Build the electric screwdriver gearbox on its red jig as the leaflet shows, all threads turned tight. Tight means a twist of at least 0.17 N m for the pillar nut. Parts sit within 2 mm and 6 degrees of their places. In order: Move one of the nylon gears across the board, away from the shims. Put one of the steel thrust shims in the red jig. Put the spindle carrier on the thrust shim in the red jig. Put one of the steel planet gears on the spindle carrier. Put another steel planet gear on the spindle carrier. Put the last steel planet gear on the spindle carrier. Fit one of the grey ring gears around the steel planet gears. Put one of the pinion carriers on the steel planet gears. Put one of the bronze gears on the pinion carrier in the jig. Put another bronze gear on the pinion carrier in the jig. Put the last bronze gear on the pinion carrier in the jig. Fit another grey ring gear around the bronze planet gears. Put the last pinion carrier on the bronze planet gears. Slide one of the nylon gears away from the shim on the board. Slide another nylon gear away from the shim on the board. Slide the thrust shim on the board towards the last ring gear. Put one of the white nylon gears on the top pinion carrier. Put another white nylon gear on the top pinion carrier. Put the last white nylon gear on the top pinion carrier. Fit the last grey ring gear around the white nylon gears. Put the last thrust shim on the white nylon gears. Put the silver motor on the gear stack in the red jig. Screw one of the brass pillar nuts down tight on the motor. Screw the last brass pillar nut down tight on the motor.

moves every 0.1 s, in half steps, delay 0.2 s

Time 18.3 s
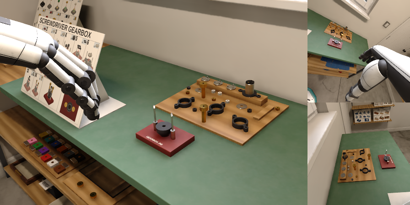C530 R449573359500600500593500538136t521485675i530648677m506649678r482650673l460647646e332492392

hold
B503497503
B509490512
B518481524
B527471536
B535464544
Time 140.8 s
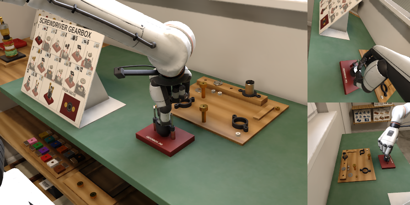C530 R499630440500600501497499600000t523552655i528578657m509564589r485561580l469559573e420517377

hold
hold
R500502497
R501506498
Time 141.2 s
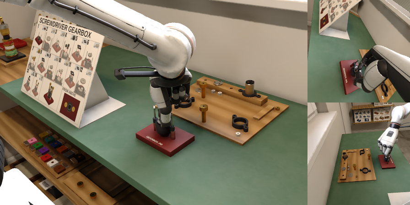C530 R499631440500600501497499600000t524552656i526578657m509564589r486561580l469559572e421517377

R500506500
hold
hold
hold
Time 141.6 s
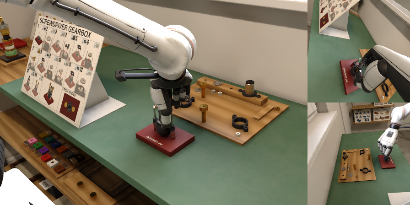C530 R499632440500600501497499600000t524552656i526578657m509564589r486561580l469559572e422517377

hold
Rt502508496i501494497
Rt500500499i500499500
Rt500499500i500501500
Rt500498500i500502500
Rt500497500i499503500
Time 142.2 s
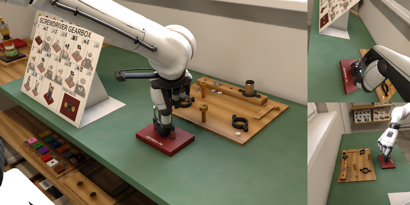C530 R499632440500600501497499600000t524552656i526578657m509564589r486561580l469559572e421517377

Rt500496500i499505500m500499504r500499502l500499502
Rt501498500m500498509r500499505l501496504
Rt501500499m500497511r500498505l501497508
Rm500498506r500498509l501499505
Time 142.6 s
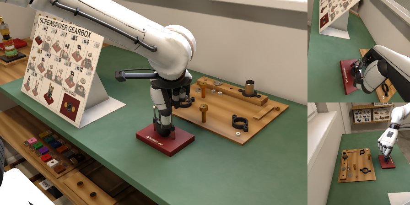C530 R499632440500600501497499600003t523548656i525583657m509563592r486560581l469558574e421517377

Rm500499505l501500503
R498486499t500501500r500499507l501500502
R498466499m499500503r500500503l501500502
R503450500m499501502r500500502l500500503
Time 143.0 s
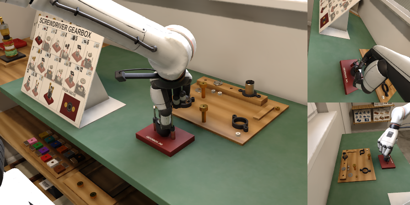C530 R499632440500600501497499600002t524549655i525584657m510560601r486558590l470556580e422517377

R509446501500502500500m500501502
R529458508500506500500m500501502l500500503
R559476518500508500500m500501502
R583494526500512500500t500497500i500502499l501500501
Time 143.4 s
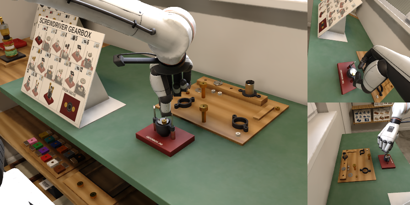C530 R500623440500600501497499600002t524549655i525584657m509561603r486558593l469555583e418517376

R595504529500514500500
R599510530500516500500
R601514531501516498500
R599514530502516497500
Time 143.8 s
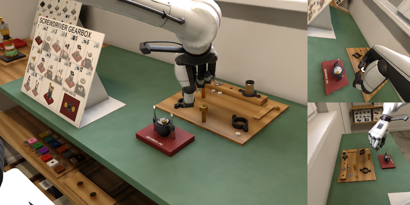C530 R519621446499600500507500600006t524547655i525586656m509562605r486558593l470555585e429519380

R599514530501516496500
R596514531501516496500
R600514533501516496500
R599514530502516494500
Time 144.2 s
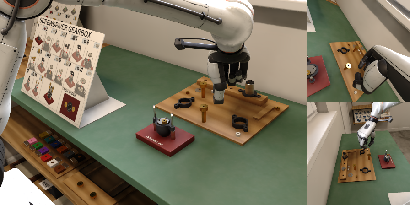C530 R540624453498600500518500598006t524546655i525586656m509562605r486558593l470555585e446527386

R598512529504516495500
R598512529502516497500
R596516531501514496500
R594518531501514496500
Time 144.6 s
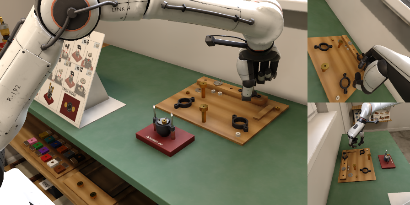C530 R562627459498600500530500595006t524546655i525586656m509562605r486558593l470555585e461539392

R586520528502514494500
R572524523502512494500
R550528516501508496500
R530530510502506497500
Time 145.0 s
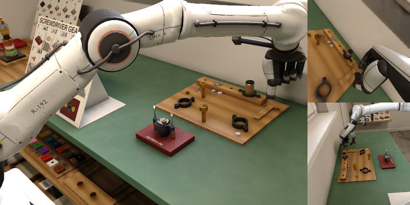C530 R582631465499600500539500592006t524546655i525586656m509562605r486558593l470555585e476557397

R514516505
hold
hold
hold
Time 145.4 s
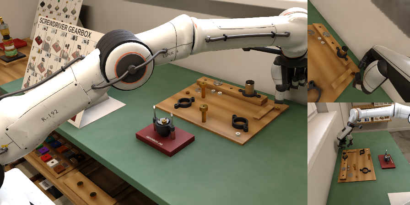C530 R588636467499600501542499591006t524546655i525586656m509562605r486558593l470555585e481568399

hold
R497498500
hold
R497496500
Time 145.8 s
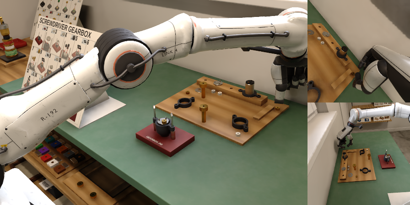C530 R588636467500600501542499591006t524546655i525586656m509562605r486558593l470555585e481568399

hold
hold
hold
R496514499
R494530501
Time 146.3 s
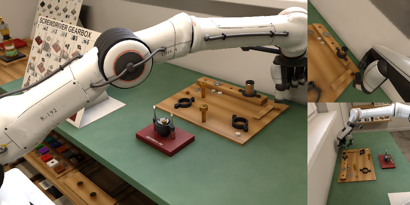C530 R587636467500600501542499591006t524546655i525586656m509562605r486558593l470555585e481567399

R494538501
R497534500
R497526500
R498516499
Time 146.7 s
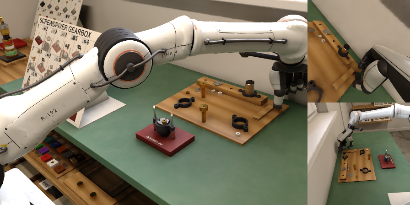C530 R587640468500600501542499591006t524546655i525586656m509562605r486558593l470555585e481568399

R498506499
hold
hold
hold
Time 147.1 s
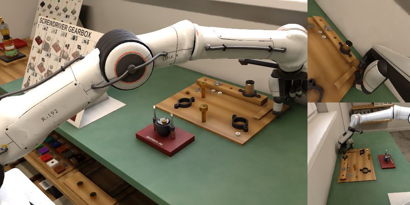C530 R587646468500600501542499591006t524546655i525586656m509562605r486558593l470555585e481568400

Rt500506500i500495500
hold
Rt500506500i500495500
Rt500503500i501495500
Rt500502500i501495500
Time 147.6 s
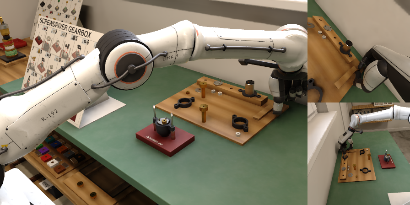C530 R587646468500600501542499591000t524551655i525583657m509561605r486558593l470555585e481568400

Rt500498500i500498500
Rt500501498i500499498m500500499r500500499l500500499
Rm500500496r500500496l500501497
Rt500503499i500498499m500500495l501500496
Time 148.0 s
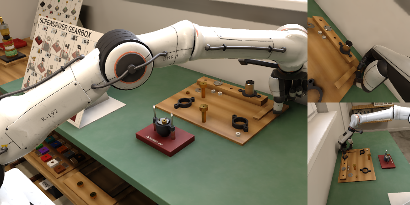C530 R587646468500600501542499591000t524552655i526579657m509561605r486558593l470555585e481568400

Rm500500495r500500496l501501496
R498492499m500500496r500501497l500501497
R498484499r500501497
R498472499l500500499
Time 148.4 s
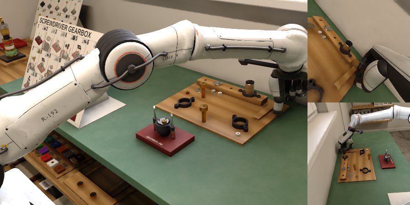C530 R587646468500600501542499591000t524552655i526579656m509562600r486557589l470556580e481568400

R497462500
R498466499
R497482500
hold
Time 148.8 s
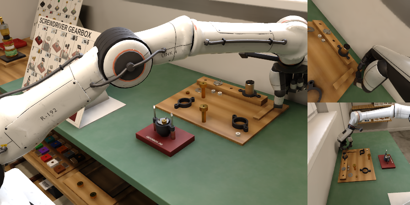C530 R587639468501600501542499591000t524552655i526579656m509562598r486558586l469557578e481567399

hold
hold
hold
R482482494500502500500
R465466490500504500500t501503499i501497499m500501498r499501499l501500499
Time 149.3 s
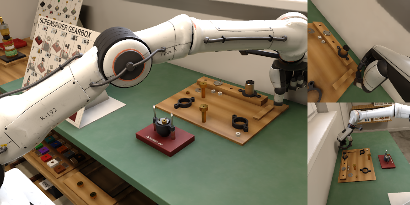C530 R587639468500600501542499591000t524552655i526579656m509562598r486558586l469557578e481567399

R446458486500506500500t501504498m500501497r499501498l501501498
R431470482500508500500t501505498i501496498m500500496r500501496l501501497
R418474477500510500500t501506497i500495497m500500496r500501496l500501497
R410474474497510500500m500500496r500501496l500501497
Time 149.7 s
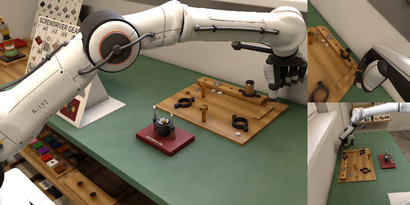C530 R581634466500600501545499589000t524552655i526579657m509563596r486559585l470557577e474555397

R403476474497512500500t501507497i501494497m500501497
R400480474499512502500t501508496i501493497m500501497r500502498l500501498
R403480474499510502500m500501498
R401480473498510503500
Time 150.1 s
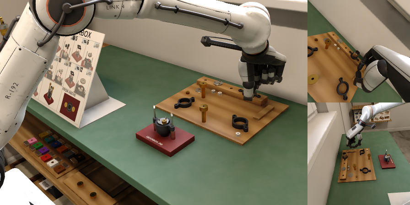C530 R562629461502600501553498585000t524553655i526579656m509563591r486560581l469559574e456535392

R401480473498512503500
R403480474498512503500
R403480474498510503500
R401478473498510503500
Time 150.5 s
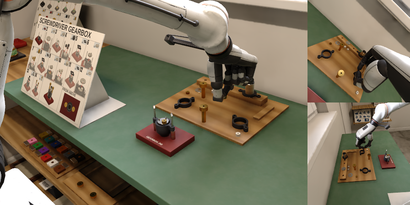C530 R541625455502600502560497580000t524553655i526579657m509564589r486561580l469559572e437523386

R403480474498512503500
R406484473498512503500
R410490474498510503500
R418496477498508503500
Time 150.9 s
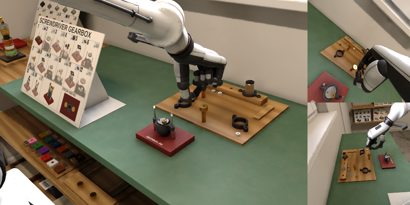C530 R520621450502600502567497574000t524553655i526579657m509564589r486561580l469559572e416517377

R436510483498506503500
R464528491498504503500
R488538499
R498542499t501507497i501494497r499500499
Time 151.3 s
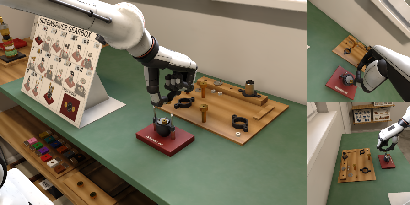C530 R502621445502600502572497569000t524553655i526579657m509564589r486561580l469559572e400516368

R501532498t501504498i501496498
R500516497i501497498m500500501r500499500l501500501
Rm500500502r500499501
R500498500r500499502l501499502
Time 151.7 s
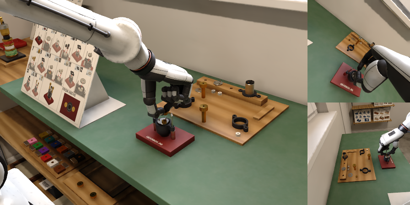C530 R501629445501600501573499569000t524553655i526579657m509564589r485561579l469559572e403516370

Rm500499502
Rt501506497i501495497
R501500498t501507497i501494497m500500499r500501499l501500499
R501502498r500501498l500501499
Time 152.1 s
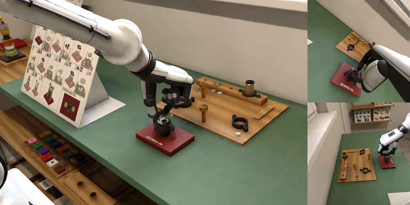C530 R501629445501600501573499569000t524553655i526579657m509563591r486560581l469558574e403516370

R501506498m500501498
R500508497l500501499
hold
hold
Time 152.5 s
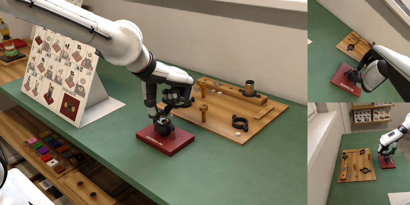C530 R501630445501600501573499569000t524553655i526579657m509563590r486561580l469559573e404516370

R500498500
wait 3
R501500498
hold
hold
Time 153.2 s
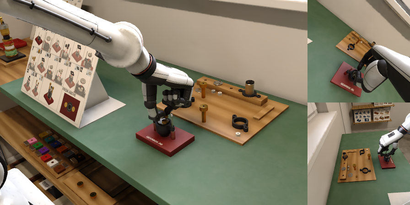C530 R501631444501600501573499569000t524553655i526579657m509564590r486561580l468560573e404516371

hold
R500502500
R500504500
R500504500
hold
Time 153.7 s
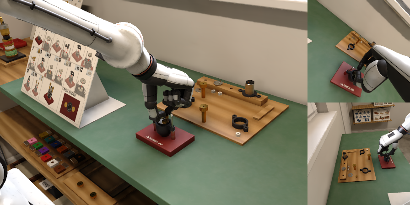C530 R501631444501600501573499569000t524553655i526579657m509564590r486561580l468560573e404516371

hold
Rt501509495i501492496
Rt501510495i501491496
Rt501505498i501495498
Rt500500501i501500500
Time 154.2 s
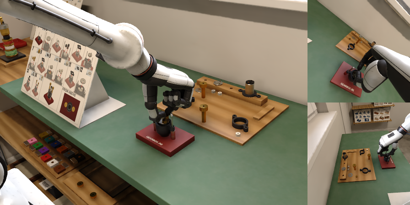C530 R501631445501600501573499569000t524553655i526579657m509564590r486561580l468560573e405516371

Rt500499500i500501499
Rt500498500i500502499
Rt500497500i499503500
Rt500496500i500503500
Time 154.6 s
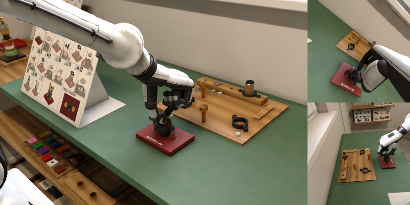C530 R501631444501600501573499569000t524553655i527579657m509564590r486561580l468560573e405516371

Rt500496500
Rt500496501i500501500
R498488499
R498468499
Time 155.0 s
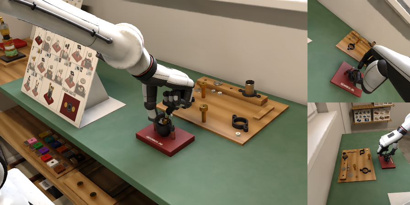C530 R501631445501600501573499569002t524550654i526583656m509564590r486561580l468560573e405516371

R502452501t501500500i500501500m500499504r500499502l500499502
R504448505t500502500m500499508r500498506l501497507
R508462523500496500500m500499508r500498505l501498505
R517478552500492500500m499500509r500498508l502497505
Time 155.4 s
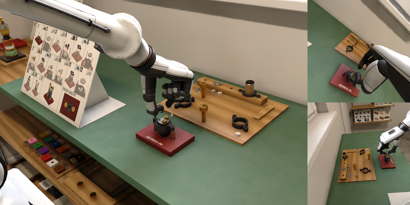C530 R501626445501600501573499569005t524547655i526583656m509563590r486560580l468559573e402516369

R525496575499490502500t500498500i499503500m499499508r500499507l501498504
R530508588500488500500m500500503r500499507l501498504
R532514592501486498500m500500503r500500503
R532516592503486500500r500500502l501500502
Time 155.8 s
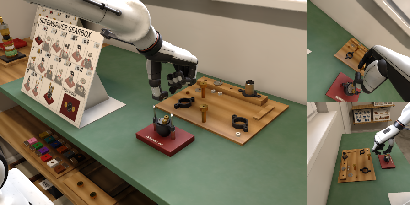C530 R505621457500600500569500573005t524548655i526586656m509562603r486557591l470555581e408516373

R530516591503486500500
R531518594503486500500l500501502
R529520593504486498500
R529520593504486498500
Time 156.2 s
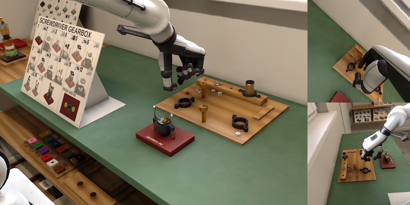C530 R512624477500600499560501580007t524547655i525587657m509562605r486557594l470555584e423519386

R530522588504488498500
R527526582506488499500
R522530568506490499500
R514534542504494498500
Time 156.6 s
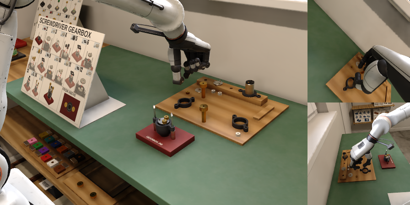C530 R519629497500600499552501585007t524547655i525587657m509562605r486557594l470555585e435526399

R506526519
R501512506
hold
hold
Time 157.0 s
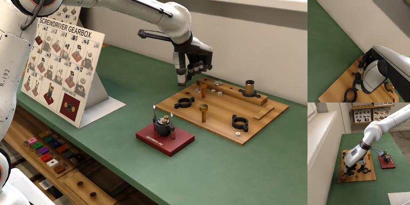C530 R522636505500600500548500588007t524547655i525587657m509562605r486557594l470555585e442532407

R501498498
R501500498
R498514499
R496528499
R496536499
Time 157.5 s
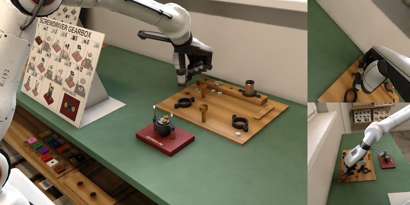C530 R522636506501600501548499588007t524547655i525587657m509562605r486557594l470555585e442532407

R497534498
R497526498
R498516499
hold
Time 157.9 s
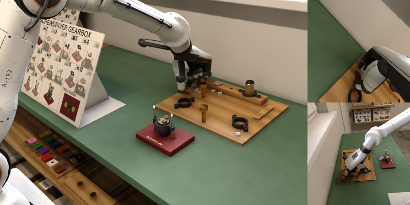C530 R521643506501600500548499588007t524547655i525587657m509562605r486557594l470555585e443534409

R500502497
hold
hold
hold
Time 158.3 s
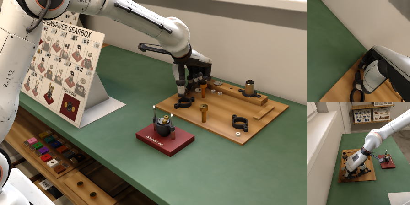C530 R521646506501600501548499588007t524547655i525587657m509562605r486557594l470555585e444534410

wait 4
Rt500505500i500495500
hold
Ri500495500
Rt500503500i501495500
Rt500503500i501495500
Rt500503500i501495500
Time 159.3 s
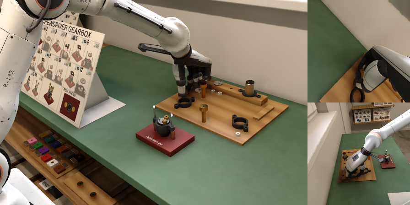C530 R521646506501600501548499588000t524551655i525583657m509562605r486557594l470555585e444534410

Rt500504500i500495500
Rt500501498i500498498m500500499r500500499l501500499
Ri500497498m500500496r500500496l501501497
Rm500500495l501500496
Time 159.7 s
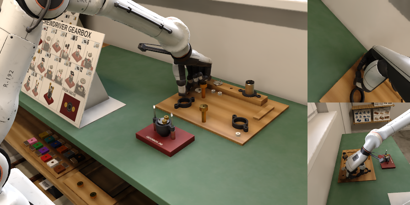C530 R521645506501600501548499588000t524553656i526579658m509562605r486557594l470555585e444534410

R498492499i500498499m500500495r500500496l500500496
R498484499m500500496r500501496l500501497
R500472497
R500462497
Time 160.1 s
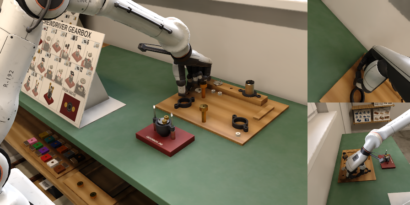C530 R521645506501600501548499588000t524552654i526579657m509562600r486557590l470556581e444534410

R500464497
R498482499
hold
hold
